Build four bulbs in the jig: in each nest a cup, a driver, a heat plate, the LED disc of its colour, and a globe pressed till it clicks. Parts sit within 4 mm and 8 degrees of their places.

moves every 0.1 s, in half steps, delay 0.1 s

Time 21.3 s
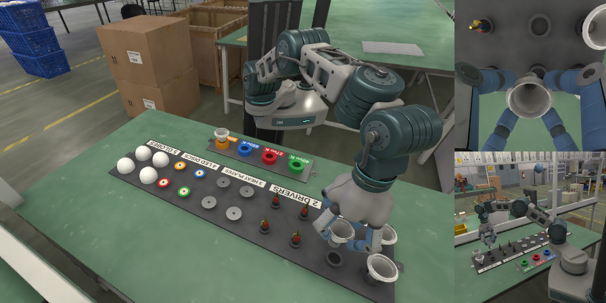C541 R555609312500600499528500404051t500464657i535500657m500534657r465500657e539539381

R457476595
R455486599
R455492599
R455496599
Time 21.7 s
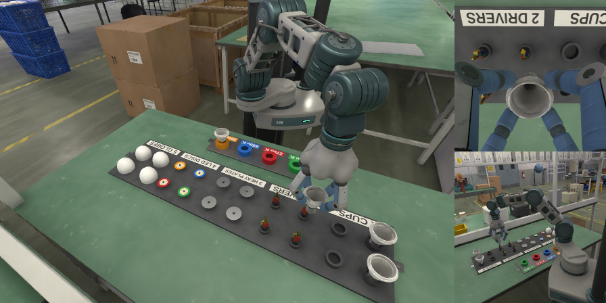C541 R546604333500600499528499404051t500464657i535500657m500534657r465500657e529526399

R455498599
R455500599
R455500599
R455502599
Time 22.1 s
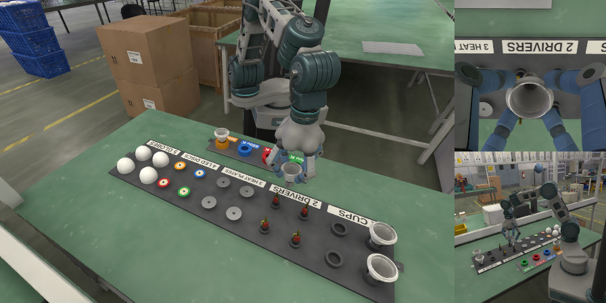C541 R536604354500600499528499404051t500464657i535500657m500534657r465500657e521517419

R455504599
R455506599
R457506598
R456508596
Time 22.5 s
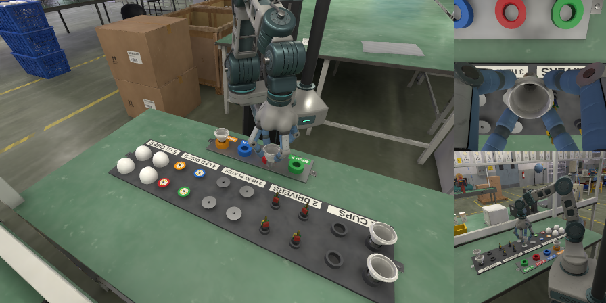C541 R527605375500600499528499404051t500464657i535500657m500534657r465500657e514512438

R454510597
R456512596
R457518595
R459528591
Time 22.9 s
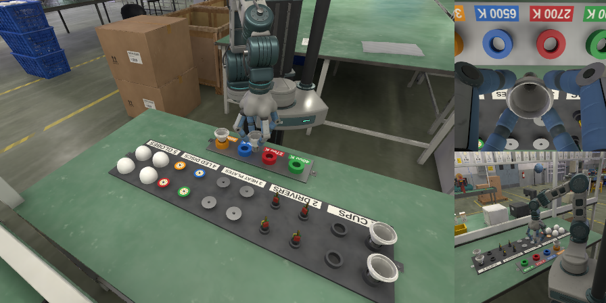C541 R516608398500600499528499404051t500464657i535500657m500534657r465500657e509509462

R464534580
R477538554
R489538525
R495524506
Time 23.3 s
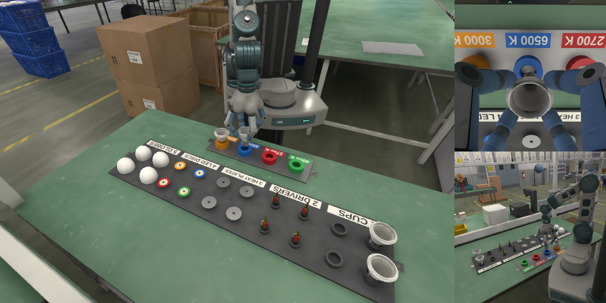C541 R511615410500600499528499404051t500464657i535500657m500534657r465500657e509509470

R498508501
hold
hold
hold
R500504500
